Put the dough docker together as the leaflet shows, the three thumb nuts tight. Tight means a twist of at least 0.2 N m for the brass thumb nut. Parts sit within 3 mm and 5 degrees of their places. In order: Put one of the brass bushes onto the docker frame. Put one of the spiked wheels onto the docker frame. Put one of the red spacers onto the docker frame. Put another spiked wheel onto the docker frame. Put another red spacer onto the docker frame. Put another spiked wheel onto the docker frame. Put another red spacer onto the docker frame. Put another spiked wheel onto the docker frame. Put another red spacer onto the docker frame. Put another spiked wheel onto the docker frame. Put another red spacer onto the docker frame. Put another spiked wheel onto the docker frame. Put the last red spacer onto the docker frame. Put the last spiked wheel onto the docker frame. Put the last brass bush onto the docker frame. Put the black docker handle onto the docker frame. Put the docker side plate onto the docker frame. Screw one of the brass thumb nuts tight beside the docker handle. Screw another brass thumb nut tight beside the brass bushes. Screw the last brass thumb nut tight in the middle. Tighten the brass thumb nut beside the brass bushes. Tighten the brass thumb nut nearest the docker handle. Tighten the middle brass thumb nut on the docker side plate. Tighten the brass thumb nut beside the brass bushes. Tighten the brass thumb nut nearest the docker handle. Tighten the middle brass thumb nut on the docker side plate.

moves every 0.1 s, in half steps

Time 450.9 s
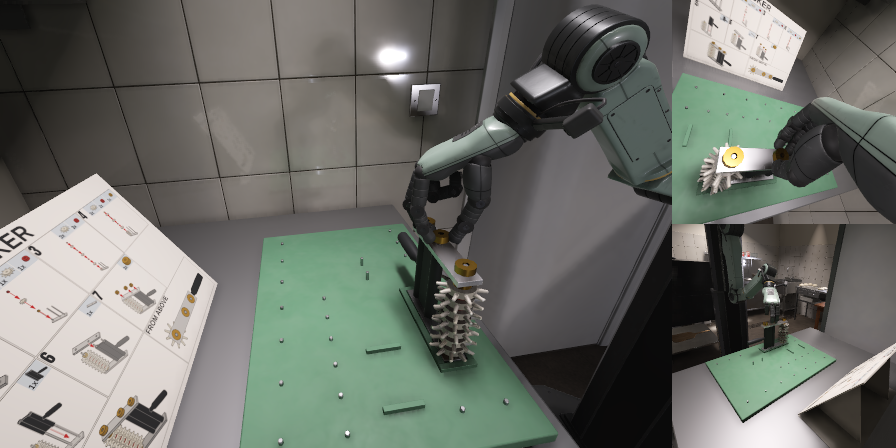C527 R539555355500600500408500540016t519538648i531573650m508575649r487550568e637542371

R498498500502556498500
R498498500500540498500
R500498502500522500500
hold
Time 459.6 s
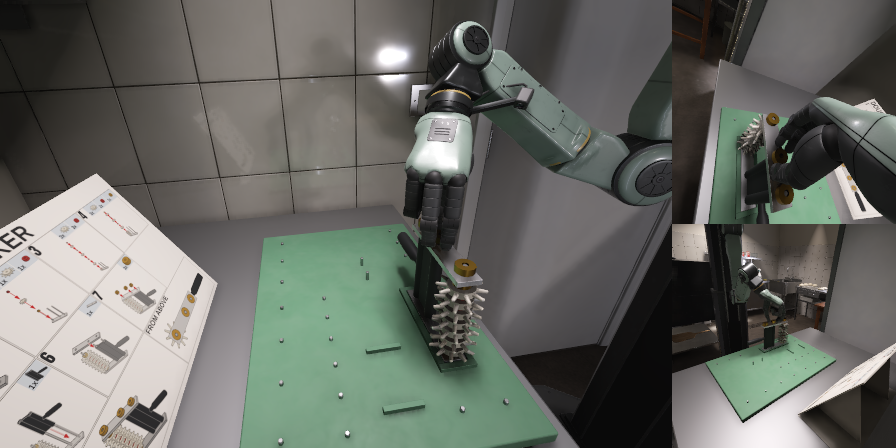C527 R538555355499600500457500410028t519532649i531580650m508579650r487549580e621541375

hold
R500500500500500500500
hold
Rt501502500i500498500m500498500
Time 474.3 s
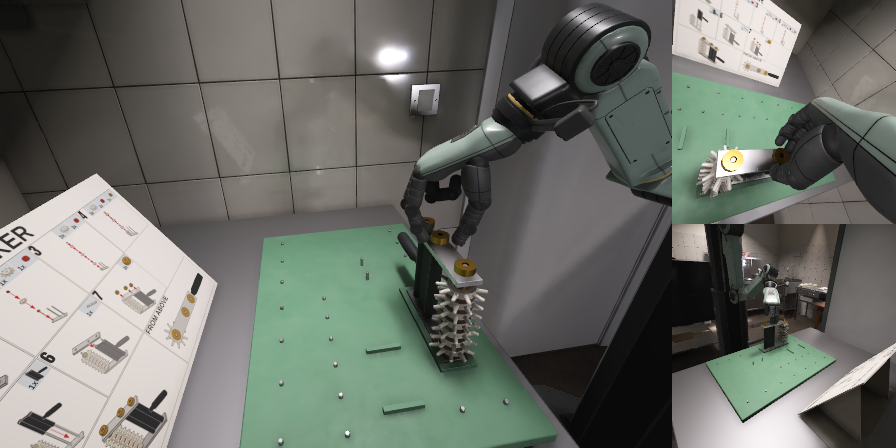C527 R539555355501600500408501539029t519532649i531580650m508579650r487549573e637542371

R500500500498428502500r500499506
R500500500498430500500
R500500500500432500500r500500502
R498500500500432502500
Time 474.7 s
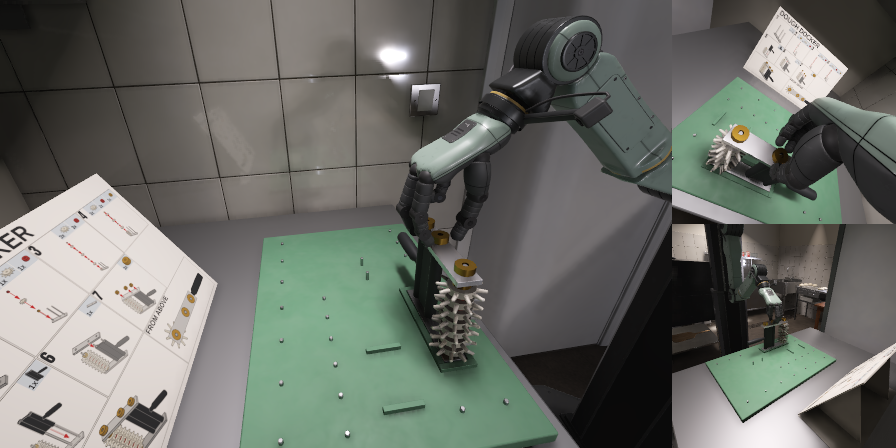C527 R539555355501600500401501487029t519532649i530580650m508580650r487548579e640542372

R498500500498430500500
R500500502498430500500
R500500502500430500500
R500500500500428500500
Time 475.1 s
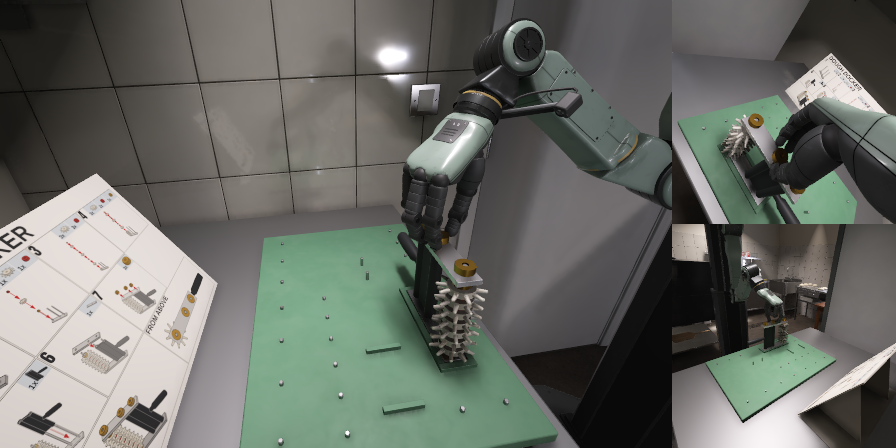C527 R538555355500600500421500438029t519532649i530580650m508580650r487548579e633542372

R500500500500430498500
R500500502500442498500
R498500502500458498500
R500498500500478498500
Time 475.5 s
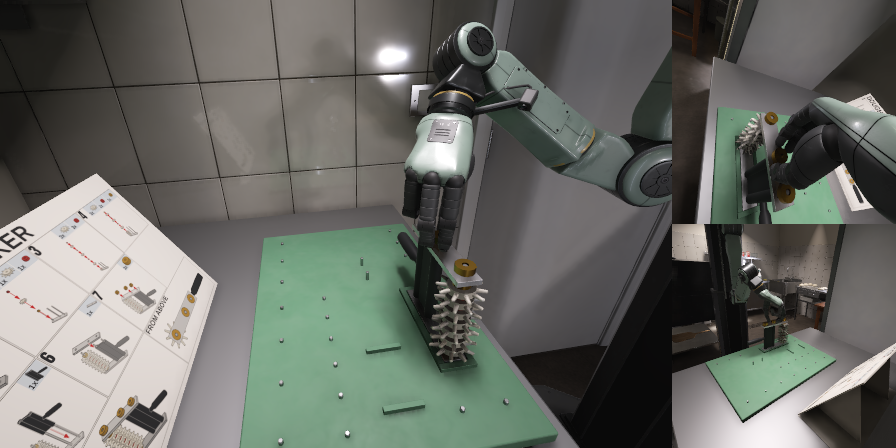C527 R538555355499600500452500412029t519532649i530580650m508580650r487548579e621541374

hold
hold
R500500500500500500500
hold
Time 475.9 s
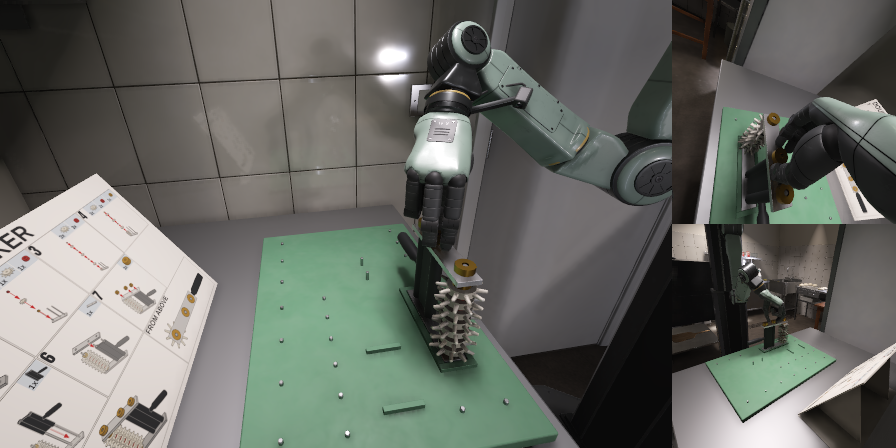C527 R538555355500600500458500409029t519532649i530580650m508580650r487548579e620541375

R500502500t500503500i500498500m500498500
Rt500506500i500494500m500495500
Rt500506500m500495500
R502500498500502500500t500506500i500494500m500494500
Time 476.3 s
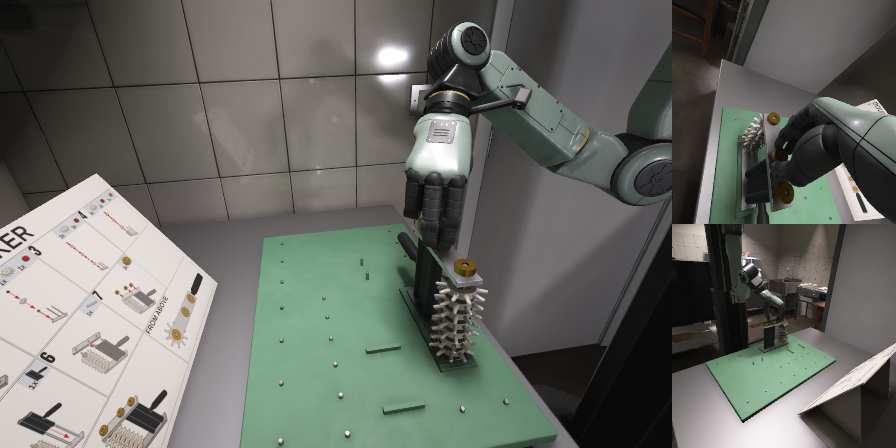C527 R538555355500600500458500409020t519536649i530575650m508576650r487548579e620541375

Rt500500499i500494500m500499500
R502500500500504500500t501505498i500497499m500498499
R500500500500506500500t501511497i499497498m499496498r500500497
R500500500500518500500t502514497i499496498m499494498r500500496
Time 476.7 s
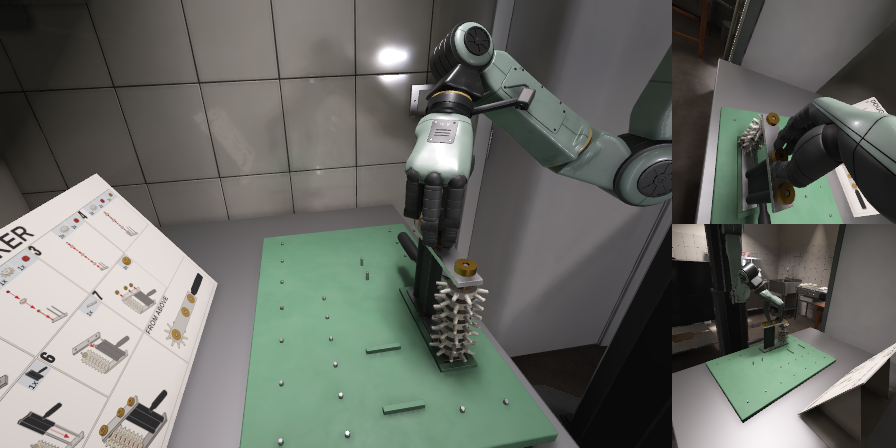C527 R539555355500600500456500410019t519536649i531573650m508575650r487548579e621541374

R500500500500530500500t502511498i499497499m500495498
R502500498500548500500i499496499r500500497
R502500498500564500500r500500497
R500500498500570500500t502511497r500500497
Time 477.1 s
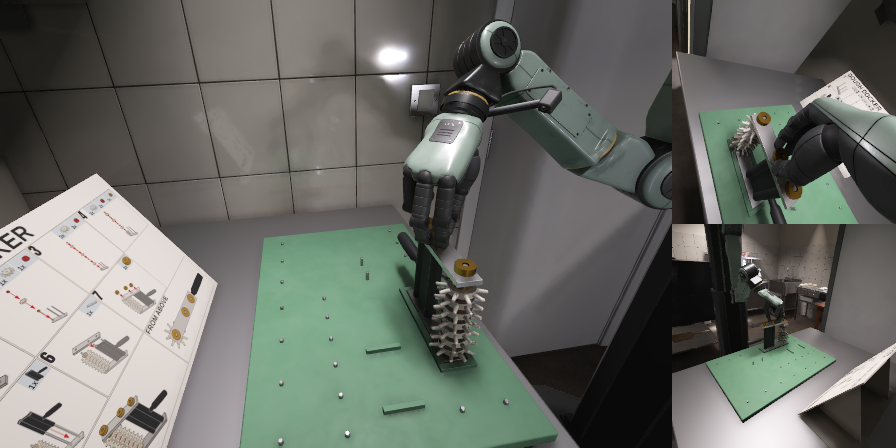C527 R539555355501600500432500427017t519538649i531573650m508575650r487548574e630542373

R500500498500570502500t502512496i499495498m500494497r500501497
R502500500500572502500t503513496i499494498r500501497
R500500500500572500500r500501497
R500498498502570500500r500501497
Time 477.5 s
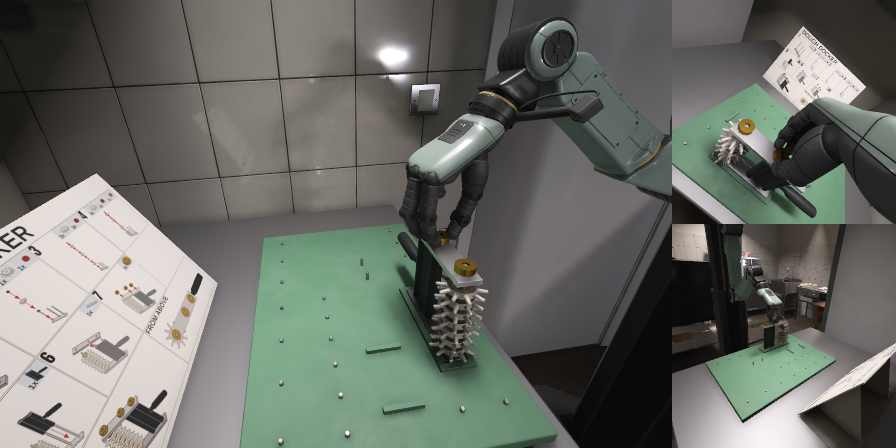C527 R539555355501600499404501472017t519538648i531574650m508575650r487549570e640542372

R500498498502568502500
R500500500502570502500
R500498500500570500500r499502499
R500498500500570500500
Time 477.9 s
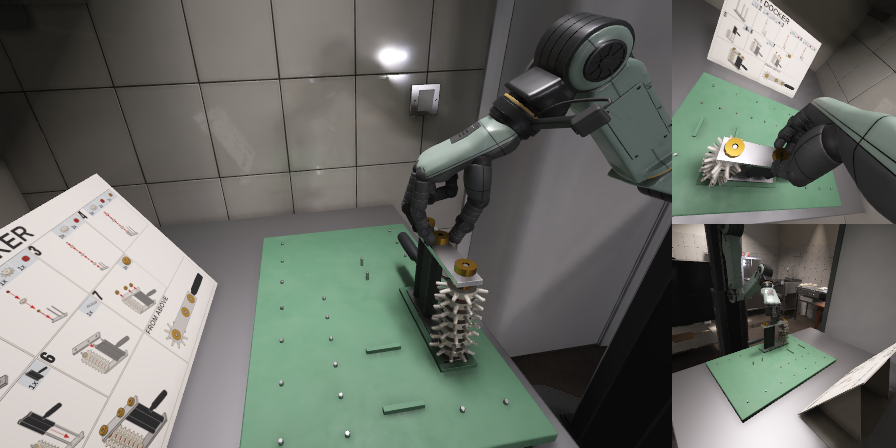C527 R539555355500600499405500531017t519538648i531574650m509575650r486551568e639542372

R498500500502570500500
R500498500502560500500
R500498500500544498500
R500498500500524498500
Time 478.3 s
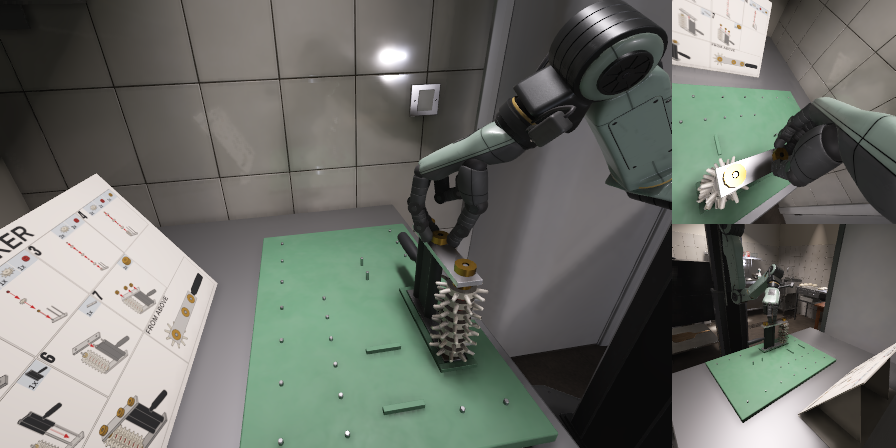C527 R539555355500600500428500569017t520538648i531574650m509575650r486552567e631542368

R500498500500508500500t501511497
Rt501508498i499495499m499495499
hold
Rt501507499i499496499m500496499
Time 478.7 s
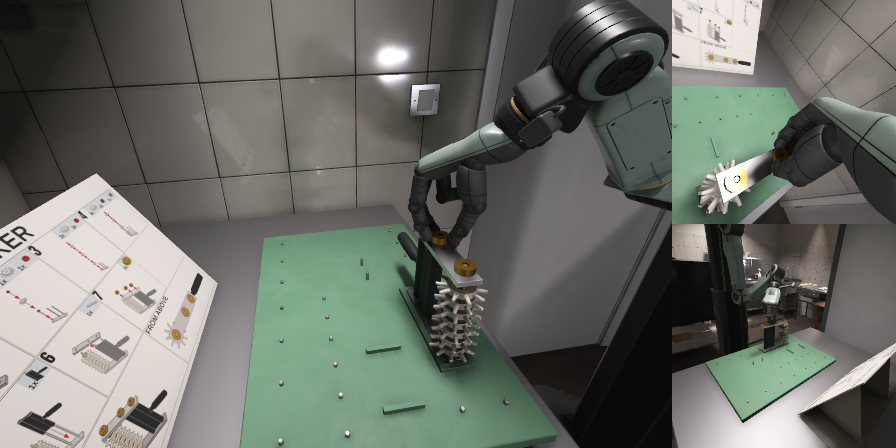C527 R539555355500600500430500571017t519538649i531574650m508575650r486552567e630542368

Rt501503499i500498499m500499499
Rt500500499i500500499m501500500
Rt500500499i500501500m500501500
R500498500500498500500t500499500i500501500
R500500500500496500500i500501500m500502499
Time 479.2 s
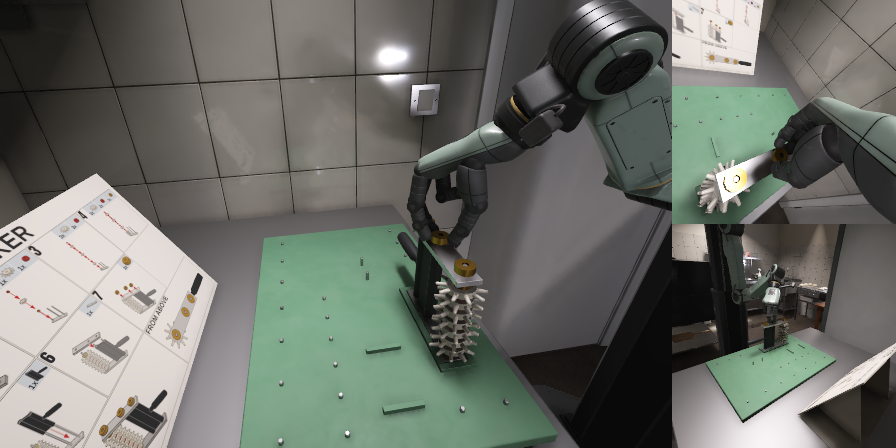C527 R539555355500600500429500571021t519536648i531575650m508576650r486552567e630542368

R500500500500494498500t500498500i500502500m500503499
R500500500500484500500t500497500i500504500m500504499
R500500500500470500500
R502500500500454500500m500501500r500498505
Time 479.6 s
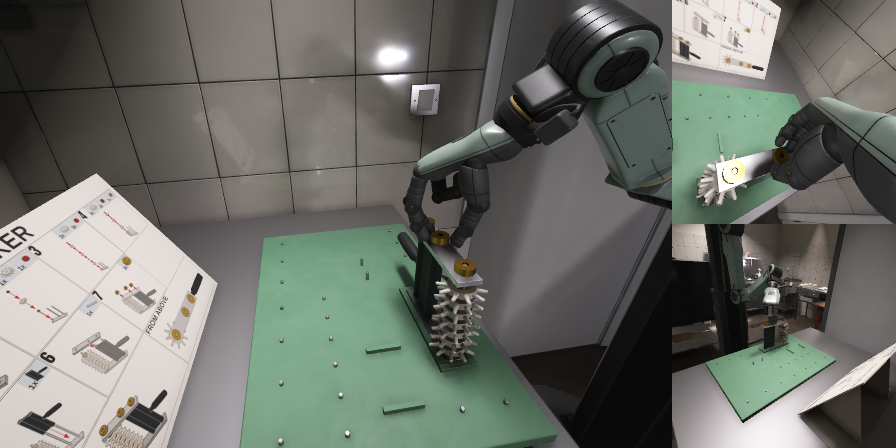C527 R538555355501600500418500558027t519533648i531579650m508580649r486552567e633542369

R502500502500438500500m500500501r501497508
R502500502500430500500r501497508
R500498500498430502500r500499506
R500500500498430502500r500500504
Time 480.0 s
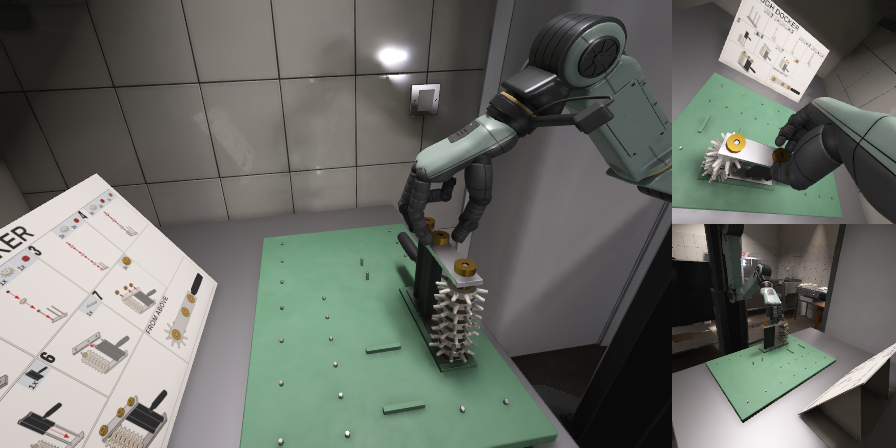C527 R539555355500600500400500509028t519533648i531579650m508580650r486549577e640542372

R500500500498432500500r500500503
R500500500498432500500
R500500502500430500500
R498500502500430500500r500500501
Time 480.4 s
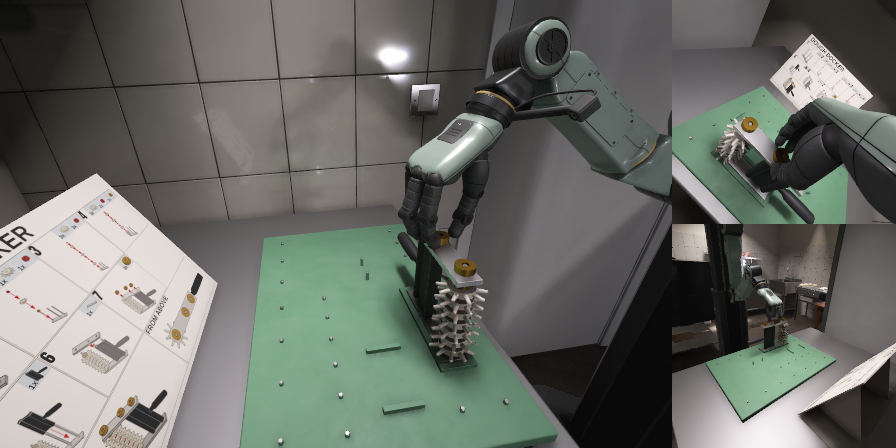C527 R539555355500600500407500464028t519533648i531579650m508580650r487549579e639542372

R498500500498428500500
R500500500498428500500
R500500502500430500500
R500500502500440500500
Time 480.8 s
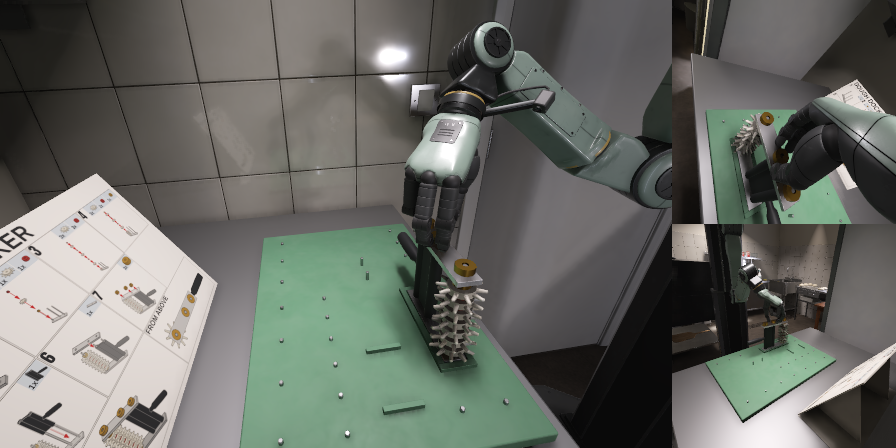C527 R539555355499600500444499417028t519533648i531579650m508580650r487549580e627542373

R498500500500456498500
R500500500500474498500
hold
hold
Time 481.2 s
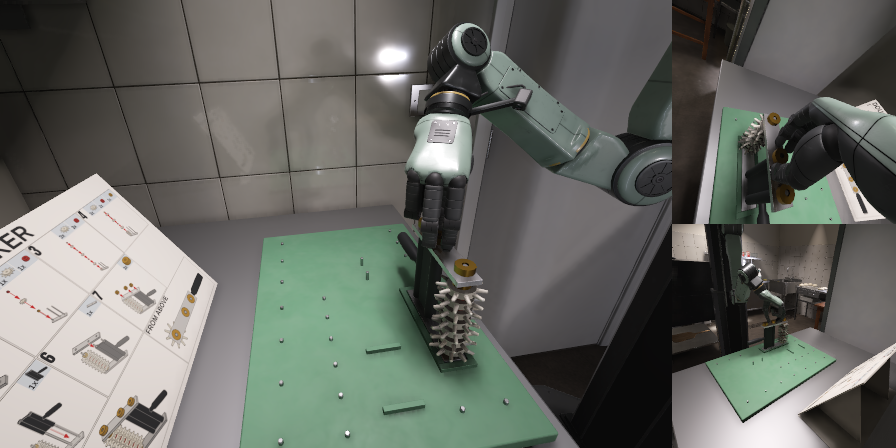C527 R539555355500600500458500409028t519533648i531579650m508580650r487549580e621541375

Ri500499500m500499500
Rt500504500i500495500m500495500
Rm500495500
R500500500500502500500t500504500i500494500m500494500
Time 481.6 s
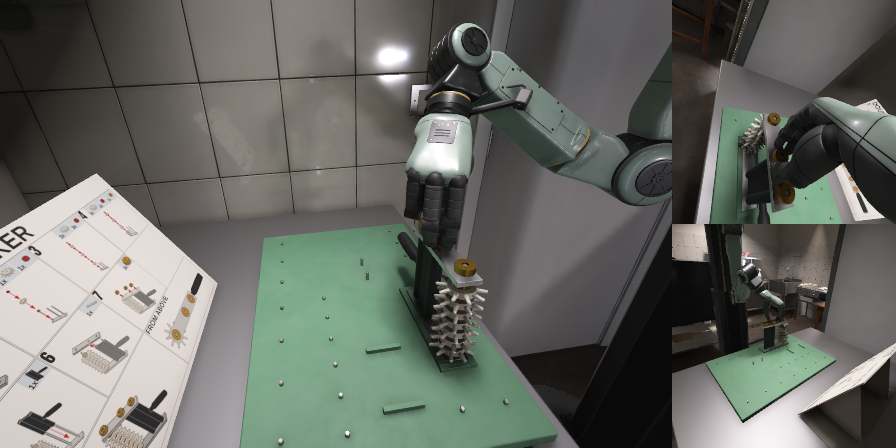C527 R539555355500600500458500409021t519535649i531575650m508576650r487549580e621541375

R500500500500504500500t500499500i500494500m500498500
R500500500500508500500t501500500i499499500
R500500500500520500500t501506499i499498499m500497498r500500499
R500500502500532500500t501511497i499497498m500495497r500500496
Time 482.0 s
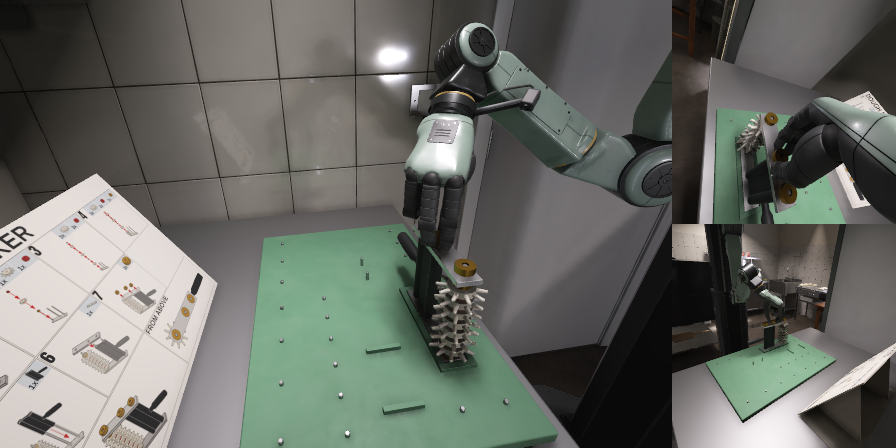C527 R539555355500600500448500415019t519536649i531573650m508575650r487549579e623541374

R502500500500550500500t501514496i499495498m500493497
R502500500502564500500t501508498i499496499m499495498r500500496
R502500500502570500500r500500497
R500500500500570500500t501509498i499495499m499494498r500500497
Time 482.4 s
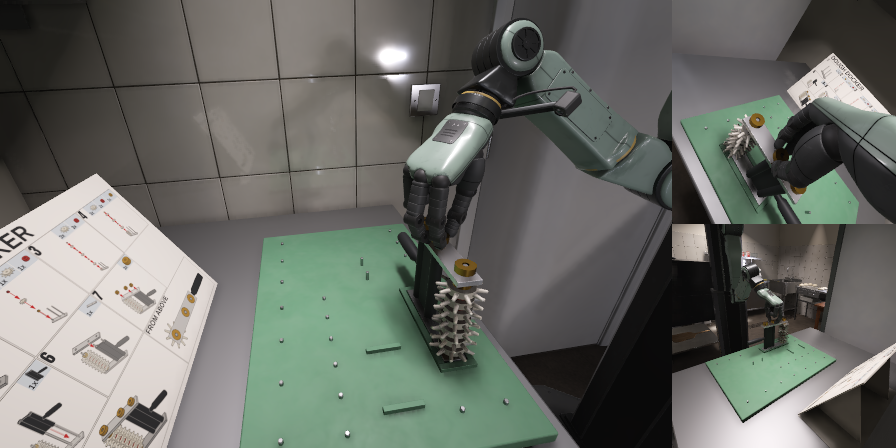C527 R539555355501600500414501449018t519537648i531573650m508575650r487549574e634542372

R500500500500572502500t501510497i499495498m500493497r500501497
R500500502502572502500t501511497i499495498r500501497
R502500502502570500500r500501497
R502498502500568500500m500493498r500501497
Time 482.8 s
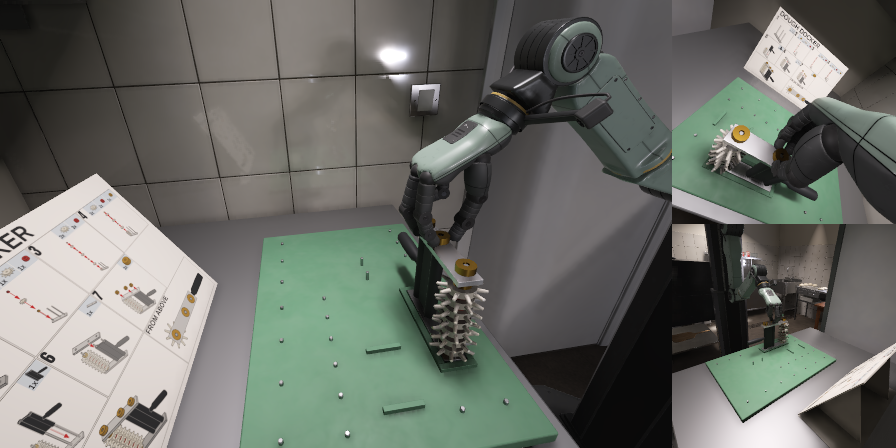C527 R539555355501600500400501500018t520537648i531573650m508575650r487550570e641542372

R500498502500568500500r500501497
R498500500502570500500
R498500500502572500500
R500498502500570500500
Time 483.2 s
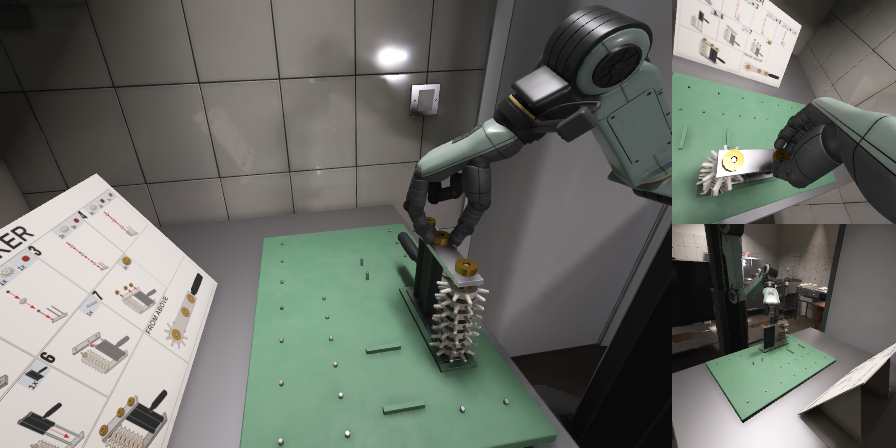C527 R539555355500600500414500551018t520537648i530573650m509575650r486551568e637542371

R500498502500558500500
R500500500502542500500
R500498502502522498500
R500498502500506498500t500509498i500496499m499494498r500501499
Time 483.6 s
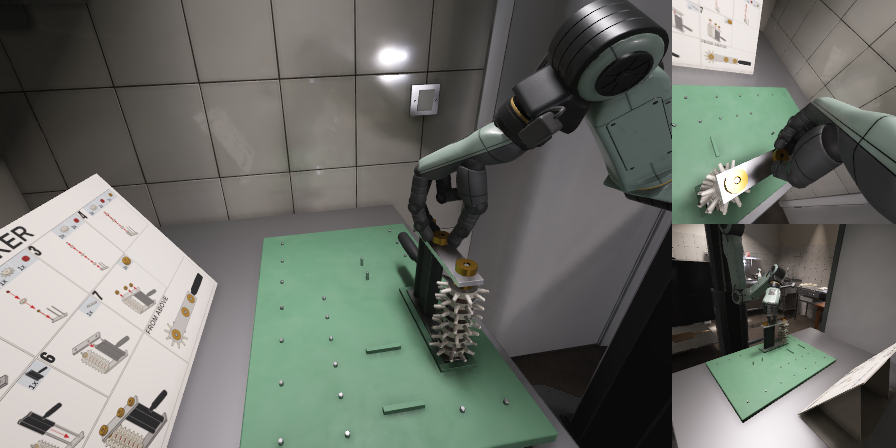C527 R539555355500600500430500571018t519537648i530573650m509575650r486551568e630542368

Rt500507498i500497499m499495498
R502498502500500500500t500509498
Rt500508498
Rt500506499i500498500m500496499
R500500500t500502500i500499500m500499500
Rt500500499i500501500m500501500
R500500500500498500500t500499500
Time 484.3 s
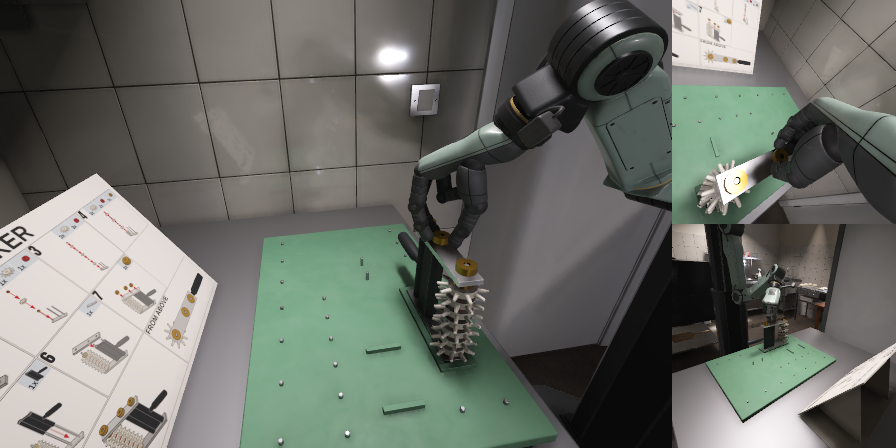C527 R539555355500600500430500572020t519535649i531573650m508575650r486552567e630542368

R500500500500496500500i500501500m500501500
R502500502500496500500t500499500i500501500m500501500
R502500502500494500500t500498500i500503500m500503500
R500500500500484500500t500497500
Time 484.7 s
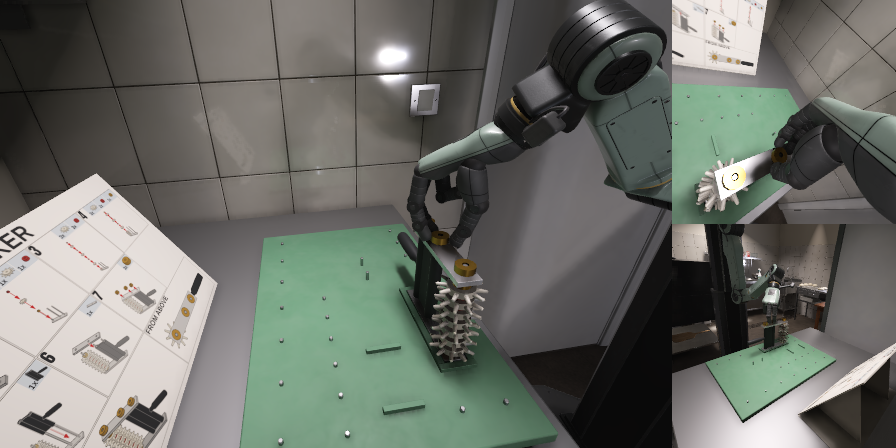C527 R539555355500600500428500569023t519534648i531576650m508577650r486552567e631542368

R500498498500470500500t500499500i500502500
R500498500498452500500i500502500m500502500r500499504
R500500502498436500500r500497507
R502500502500430500500i499502500r500497509
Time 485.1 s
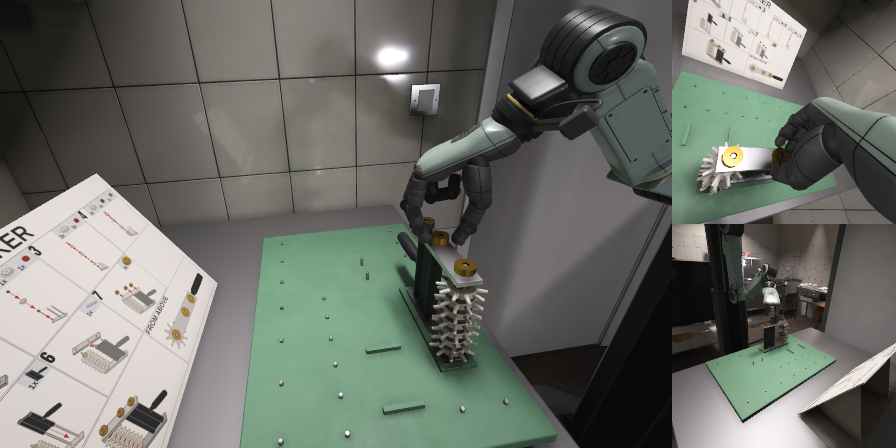C527 R539555355501600500406501534027t519533648i531578650m508580650r487549572e637542371

R502500500500430502500r500498507
R500500500498430502500r500500505
R498500500498432500500r500500503
R498500500500432500500
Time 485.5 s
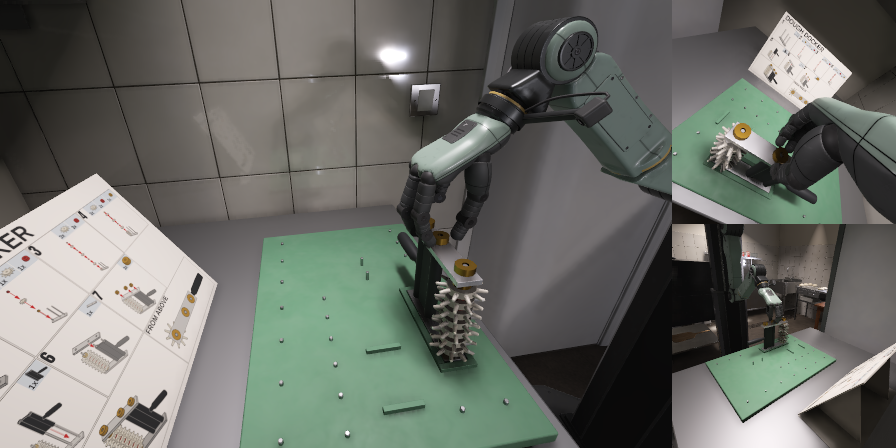C527 R539555355501600500402501482028t519533648i530580650m508580650r487548579e641542372

R500500500500430500500r500500501
R500500502498428500500
R500500502498428500500
R498500500500430500500
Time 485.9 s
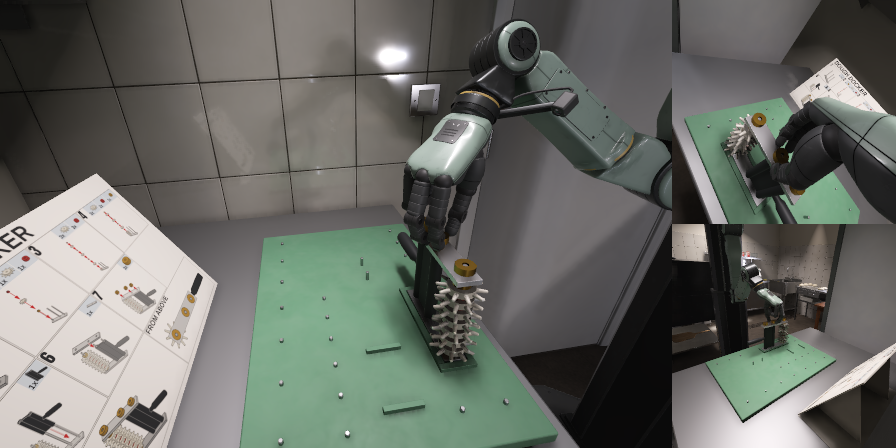C527 R539555355500600500425500434028t519533648i530580650m508580650r487548579e633542372

R498500500500430498500
R500500502500440498500
R500500502500458498500
R500500500498476498500
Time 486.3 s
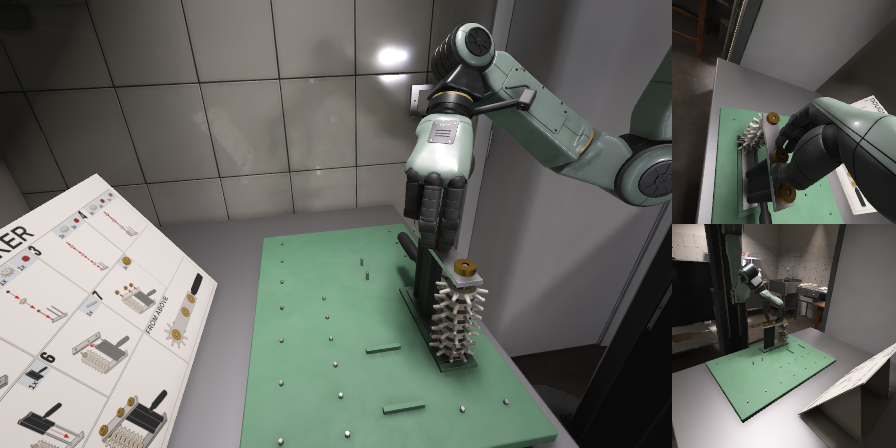C527 R539555355500600500457500410028t519533648i530580650m508580650r487548579e622541374

hold
hold
Ri500499500m500498499
R500500498502502500500t500504500i500496500m500494499
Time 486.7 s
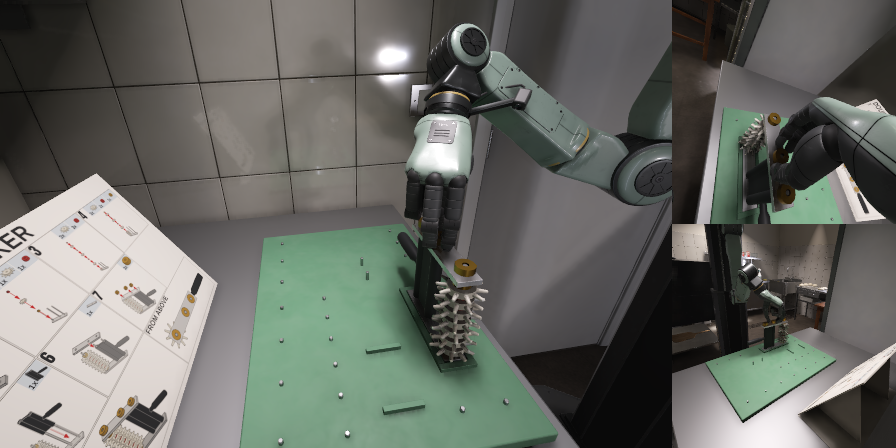C527 R539555355500600500458500409027t519533648i530579650m508579650r487548579e620541375

Ri500495500
R500500500502502500500t500504500i500495500m500495500
R500500500500504500500t500499500i500495500m500499500
R500500500500508500500t500501500i500499500
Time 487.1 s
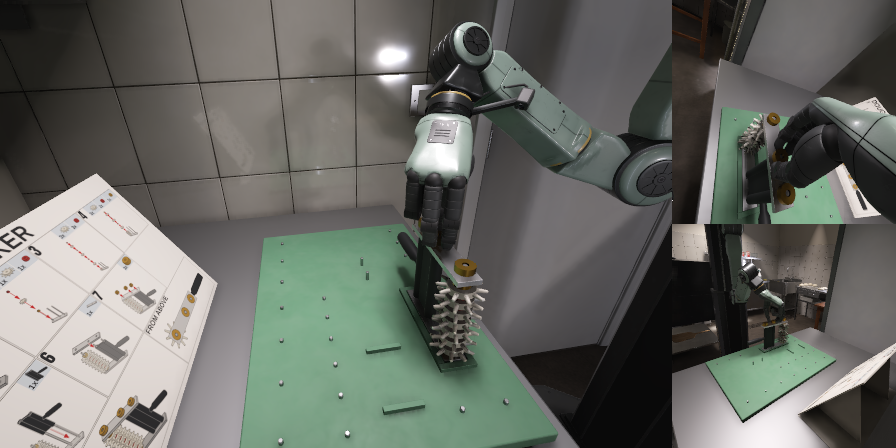C527 R539555355500600500456500410021t519534649i531574650m508575650r487548579e621541374

R500500500500518500500t501506499i500498499m500498499r500500499
R500500500500532502500t501511497i499497498m500496498r500500496
R500500500500550502500t501509498
R502500500500564500500t501509498i499496499m500496499r500500496
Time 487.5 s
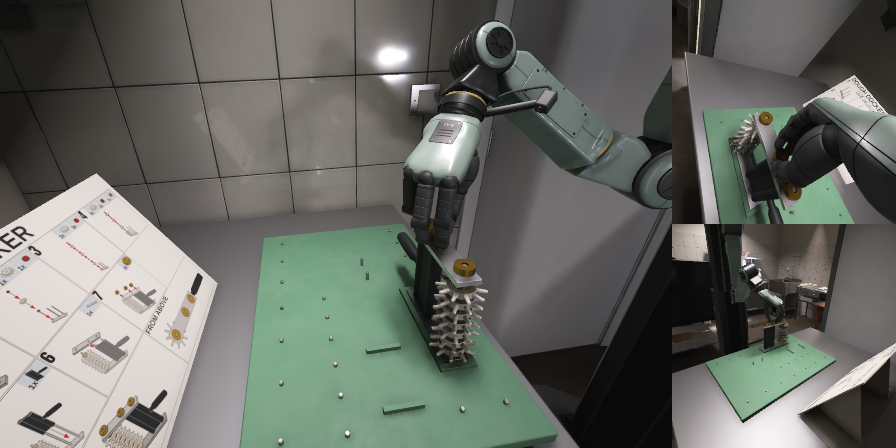C527 R539555355500600500431501428018t519537648i530574649m508574649r487549576e628542373

R502498500500570500500t501509498i499495499m500495499r500500497
R500498500500572502500t502511497i499494498m500494498r500500497
R500500500502572502500t502512497i499493498r500501497
R500500500502570502500r500501497
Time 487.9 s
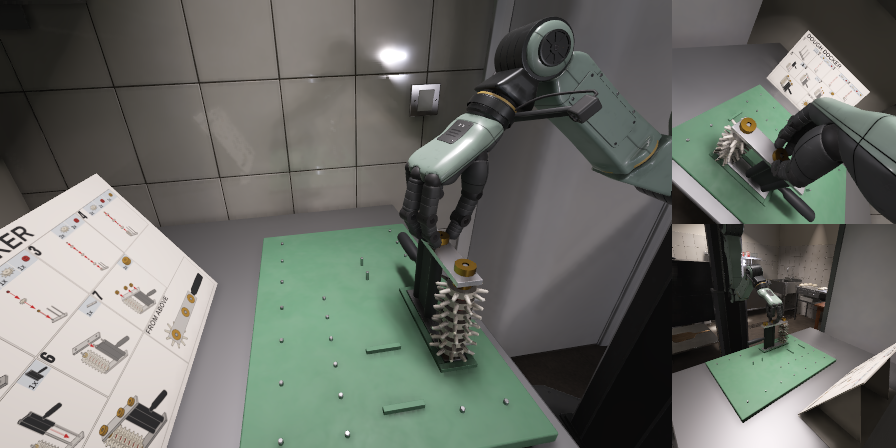C527 R539555355501600500405501468018t520537648i531574650m508574650r487549572e639542372

R500498500500568502500r500501497
R500498500500568500500r500501497
R500500500500570500500
R500500500500572500500
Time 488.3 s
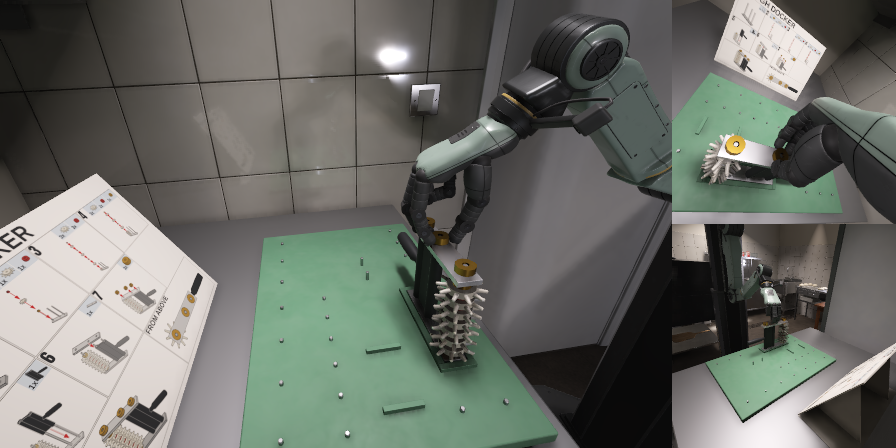C527 R539555355500600500402500519018t520537648i531574650m508574650r486550569e640542372

R500498500502572500500r500502499
R500498500502568500500
R500498500500556500500
R500498500500542500500
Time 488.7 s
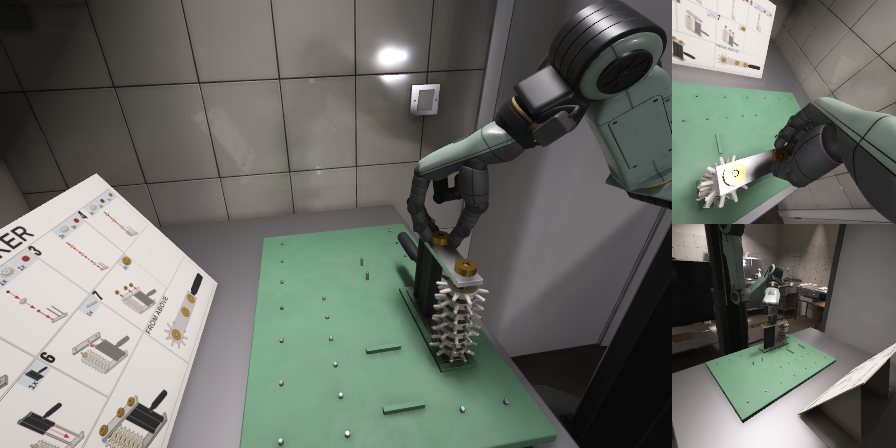C527 R539555355500600500426500567018t520537648i531574650m508574650r486552568e633542369

R500498500500524500500
hold
hold
hold
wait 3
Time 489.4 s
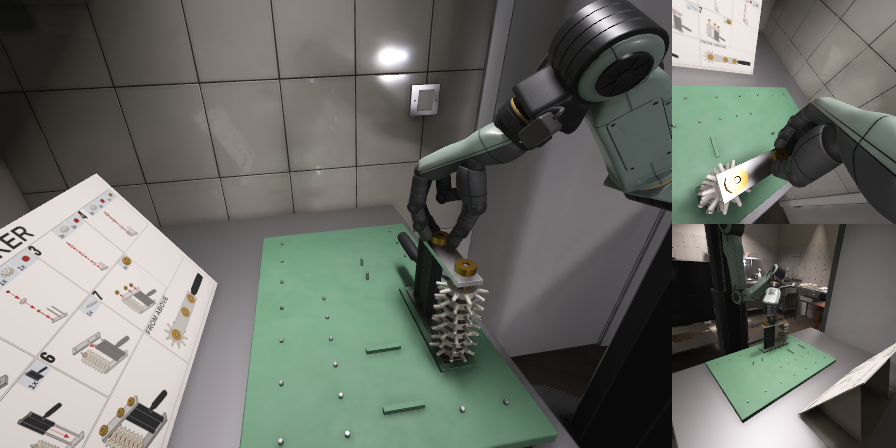C527 R539555355500600500430500572018t520537648i531574650m508574650r486552568e630542368

hold
Rt500506498i500496499m500497499
Rt500501500i500499500m500499500
R502498502500498500500t500499500i500501500m500501500
hold
R500498500500496500500t500499500i500501500m500501500
R500498500500492500500i500501500m500501500
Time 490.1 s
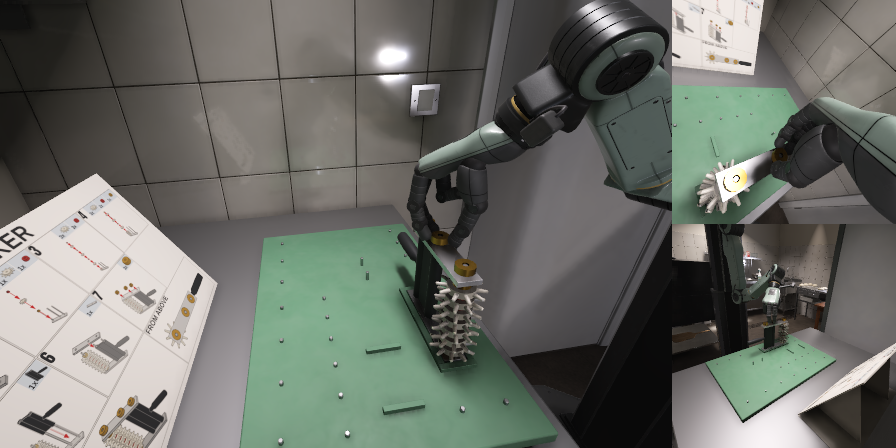C527 R539555355500600500429500570021t520535649i531576650m508576650r486552568e630542368

R500500500500482500500t500497500i499503500m500503500
R500500500500468500500
R502500500500450500500i500502500m500503500r500499503
R502500502500436500500r500498506
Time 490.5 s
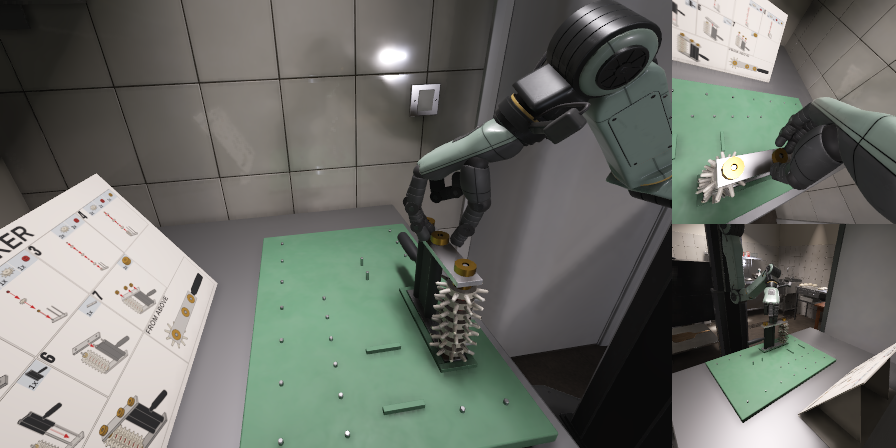C527 R539555355500600500417500556026t519533649i530579650m508578650r486552568e635542370

R500500502500430500500r500499506
R500500500500430500500r500499506
R500500500500430500500r500499505
R500500500498432500500r500498505
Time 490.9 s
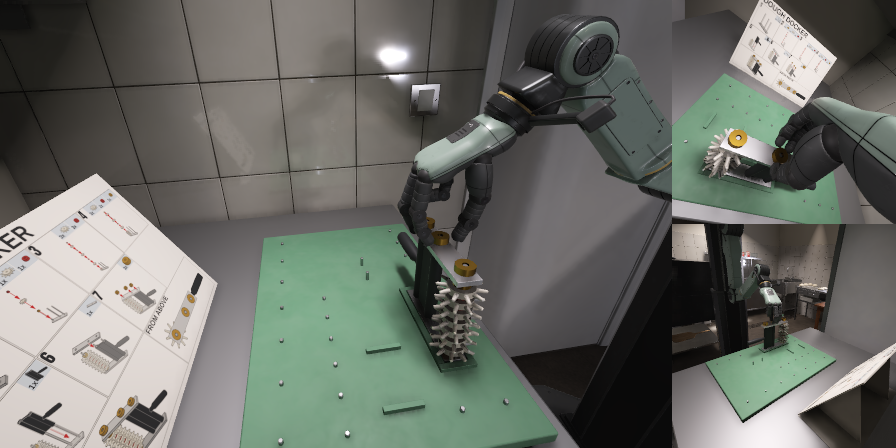C527 R539555355501600501400501500028t519533649i531579650m508580650r487550576e641542372

R500500500498432500500
R500500500498430500500
R498500502500428500500
R498500502500428500500
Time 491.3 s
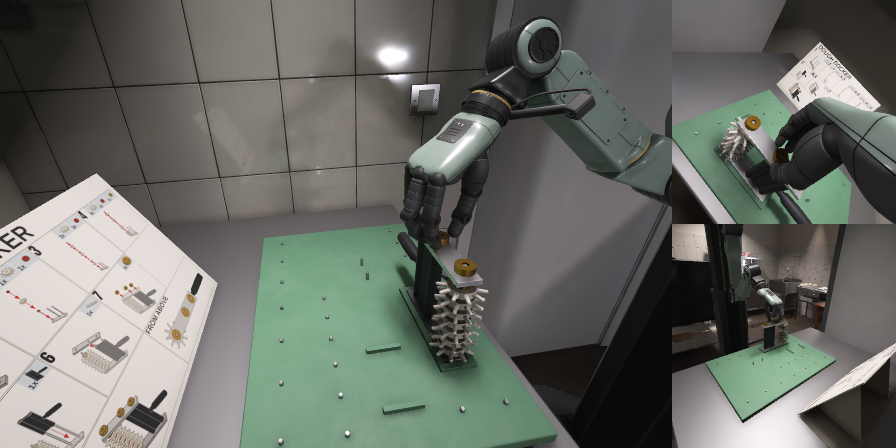C527 R539555355500600501414500449028t519533649i531579650m508580650r487548579e636542372

R500500500500430498500
R500500500500432498500
R500498502500442498500
R500498502500458498500
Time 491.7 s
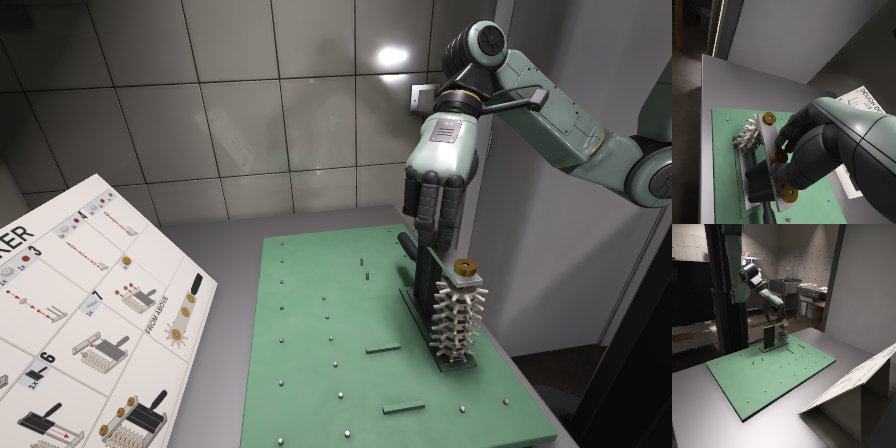C527 R539555355499600501449501414028t519533649i531579650m508580650r487548579e624541374

R500500500498478498500
hold
R500500500500500500500
hold
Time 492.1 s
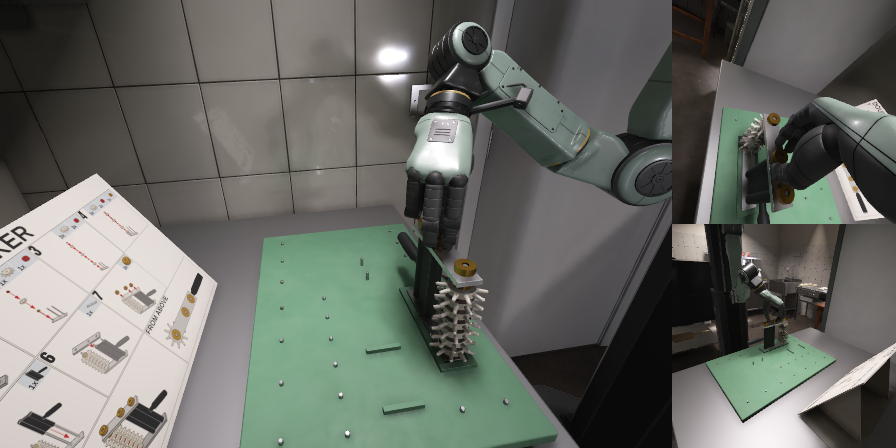C527 R539555355500600500458500409028t519533649i531579650m508580650r487548579e621541375

Rt500501500i500498500m500498500
Rt500505500i500494500m500495500
R500502498m500495500
Rt500504500i500494500m500495500
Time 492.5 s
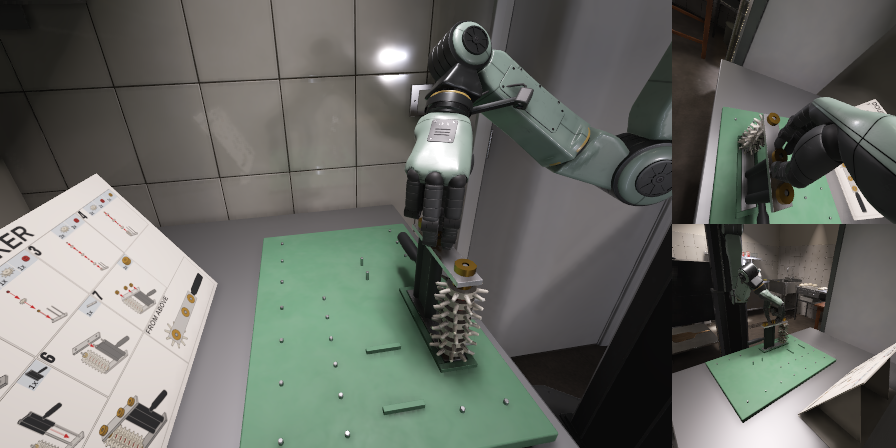C527 R539555355500600500458500409020t519535649i531575650m508576650r487548579e621541374

R502502500500502500500t500499500i500494500m500499500
R500502500500504500500i500496500
R500502500500508498500t500506499i499498499m500497499
R500500502500518500500t501512497i499497498m499494498r500500497
